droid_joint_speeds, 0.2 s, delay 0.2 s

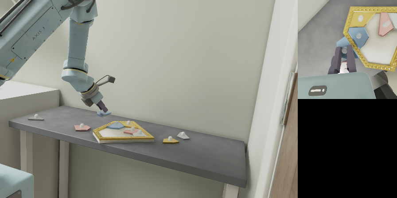R joints 45 34 50 130 -128 48 -67, 545 -97 83, 58 -30 -76, -47 -88 -1, 14. Torso joints 424. Camera -265 -555 329, 93 31 -20, 34 -94 9

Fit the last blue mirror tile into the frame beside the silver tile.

[-0.04, -0.04, -0.15, -0.03, 0.30, 0.32, 0.13, 1.00, 0.000]
